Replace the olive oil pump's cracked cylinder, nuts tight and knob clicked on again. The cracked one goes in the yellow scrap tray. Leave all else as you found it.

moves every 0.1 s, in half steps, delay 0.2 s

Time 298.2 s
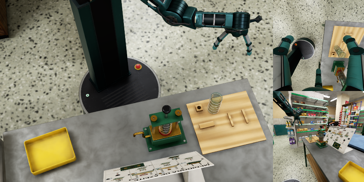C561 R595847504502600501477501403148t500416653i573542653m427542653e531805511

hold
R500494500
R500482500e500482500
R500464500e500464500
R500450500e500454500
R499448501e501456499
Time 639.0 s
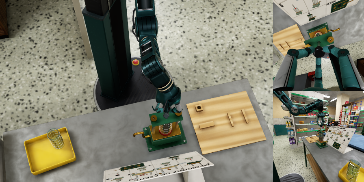C561 R521842423500600500419500559028t500479652i520511652m480511652e501806495

Ri483487490m516489492
Ri483487490m516489492
R500502500t500514494i483487490m516489492
R500506500i483487490m516489492
R500508500i483487490m516489492
R499510501t500515493i482486489m517488491
Rt500517492i479485487m520487489
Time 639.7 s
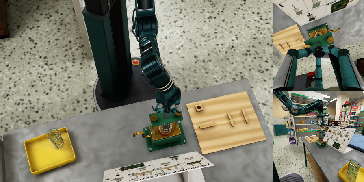C561 R521843423500600500419500559028t500479652i520511652m480511652e501806495

R500508500t500519490i477483485m522485487
R501506501t500520490i476483484m523485486
R501504501i476483484m523485486
Ri476483484m523485486
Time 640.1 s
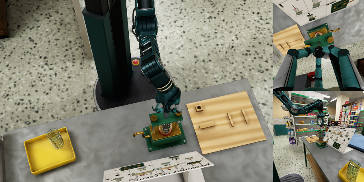C561 R521843423500600500419500559027t500479652i520511652m480511652e501806495

R500502500i476483484m523485486
R499502499i476483484m523485486
Ri476483484m523485486
R499500499i476483484m523485486
Ri476483484m523485486
R499502499i476483484m523485486
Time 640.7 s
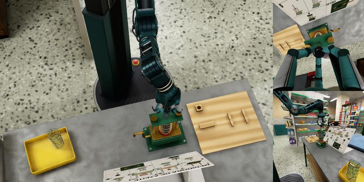C561 R521843423500600500419500559027t500480652i520511652m481511651e501806495

R500506500i476483484m523485486
Ri476483484m523485486
R499506501i476482484m523485487
Ri476482484m523485487
R499504501i476482484m523485487
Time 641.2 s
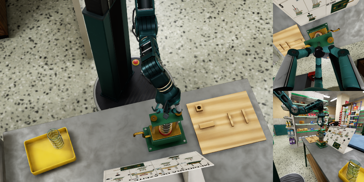C561 R521843423500600500419500559027t500480652i520511652m481511651e501806495

R500504503i476482484m523485487
R500504503i476482484m523485487
R502502504i476482484m523485486
R502502504i476482484m523485486
R503502503i476482484m523485486
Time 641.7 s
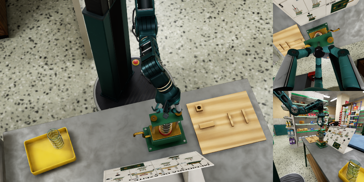C561 R521843423500600500419500559027t500480652i520511652m481511651e501806496

R504500501t500518491i479484486m520486488
R504500498t500520490i476482484m523485487
R501504499i476482484m523485487
Rt500514494i483486490m516489492
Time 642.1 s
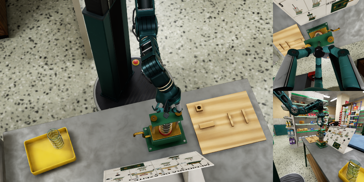C561 R521843423500600500419500559027t500480652i520511652m480511651e501807496

R500506500t500515493i482485489m516488491
R500506503t500517492i480484487m519487489
R499508501t500519490i477483485m522485487
R501506499t500520490i476482484m523485487
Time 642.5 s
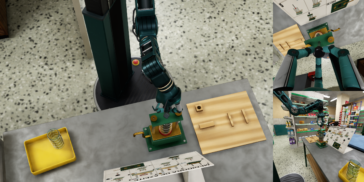C561 R521843423500600500419500559028t500479652i520511652m480511652e501807496

R503504497i476482484m523485487
R503504497i476482484m523485487
R500502497i476482484m523485487
R500500497i476482484m523485487
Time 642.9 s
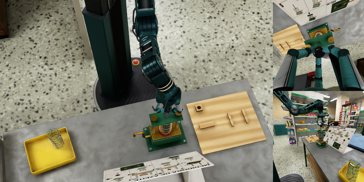C561 R521843423500600500419500559027t500480652i520511652m481511651e501806495

R500502497i476482484m523485487
R499500499i476482484m523485486
R497500497t500518491i479483486m520486488
R497502497t500520490i476482484m523485486
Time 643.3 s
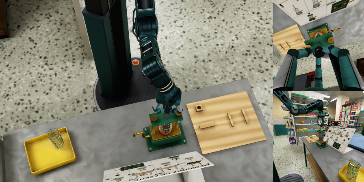C561 R521843422500600500419500559027t500480652i520511652m481511652e501806495

R499504499t500514493i483485489m516489491
R500506500t500516493i481484488m518488491
Rt500518491i479483486m520486488
Rt500520490i476482484m523485486
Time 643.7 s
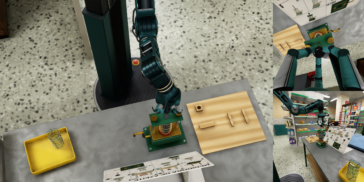C561 R521843422500600500419500559027t500479652i520511652m480511652e501806495

Ri476482484m523485487
R499502499i476482484m523485487
R497504500i476482484m522485487
R494502500i476482484m523485487
R496500502i476482484m523485487
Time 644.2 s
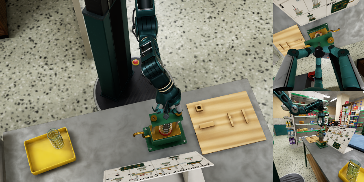C561 R521843422500600500419500559027t500480652i520511652m481511652e501806495

R497502503i476482484m523485487
R499500504i476482484m523485486
Ri476482484m523485486
R499502501i476482484m523485486
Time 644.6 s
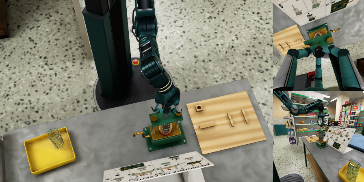C561 R520843422500600500419500559027t500480652i519511652m481511652e501806495

R500506500t500514493i483485489m516489491
R500508500t500514494i484485490m515489492
Rt500516493i481484488m518488491
Rt500518491i479483485m520486488
